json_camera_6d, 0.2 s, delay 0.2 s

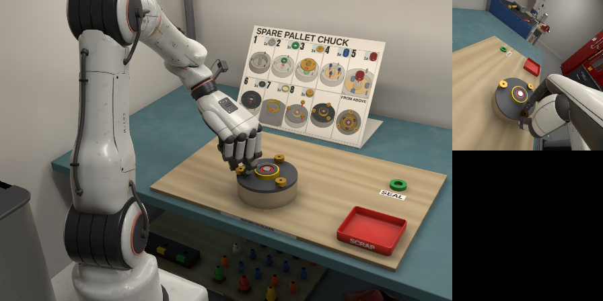R 36 38 1338, 5 87 48, 77 28 -58, 9, tips 23 45 177, 22 85 178, 9 64 89, -15 60 80, -31 60 72. Base. Camera 776, -6 -87 -49
{"arm": {"position": [0.036, 0.038, 1.338], "rotation": [0.638, -0.402, 0.657, 0.768, 0.275, -0.578], "gripper": 0.009, "thumb": [0.023, 0.045, 0.177], "index": [0.022, 0.085, 0.178], "middle": [0.009, 0.064, 0.089], "ring": [-0.015, 0.060, 0.080], "little": [-0.031, 0.060, 0.072]}, "base": [0.000, 0.000, 0.000]}

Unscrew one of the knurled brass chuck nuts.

{"arm": {"position": [0.036, 0.039, 1.336], "rotation": [0.129, -0.484, 0.865, 0.990, 0.014, -0.140], "gripper": 0.000, "thumb": [0.021, 0.054, 0.174], "index": [0.023, 0.078, 0.176], "middle": [0.009, 0.064, 0.089], "ring": [-0.015, 0.060, 0.081], "little": [-0.031, 0.060, 0.072]}, "base": [0.000, 0.000, 0.000]}
